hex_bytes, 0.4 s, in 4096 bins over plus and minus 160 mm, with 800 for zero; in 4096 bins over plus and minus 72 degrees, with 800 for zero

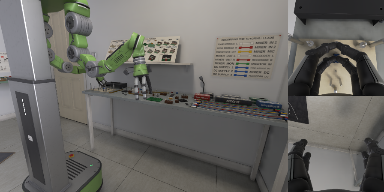R 7 155 656, 18 98 -10, 24 5 97, 126, tips 18 -74 147, 18 74 147, -18 74 147, -18 -74 147. L -471 269 1579, 26 80 53, 90 0 -44, 0, tips 18 6 147, 18 -6 147, -18 -6 147, -18 6 147. Base. Camera 1107, 1 24 97, 100 -2 0

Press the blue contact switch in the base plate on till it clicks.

8008008008008008000008008008008008008008008008008008008007A67FF87A800800800FFF80083481F8007A98338007A883380085183B800800800
